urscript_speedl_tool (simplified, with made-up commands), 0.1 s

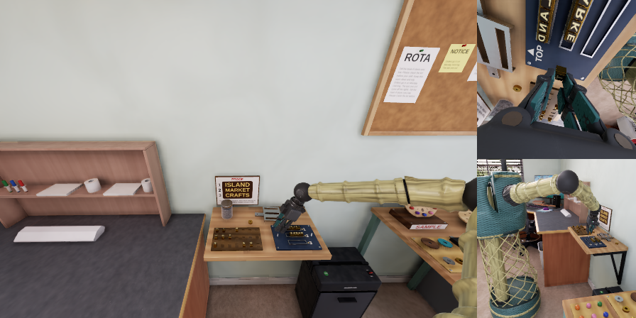R 210 650 596, -38 93 -1, 1 -1 -100, 17. Base. Camera 728, 0 41 91, 100 0 0

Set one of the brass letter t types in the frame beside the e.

speedl(in_tool([0.107, -0.002, 0.019, 0.00, 0.00, 0.00]), a=5)
rq_move(235)
set_base([0.000, 0.000, 0.00])
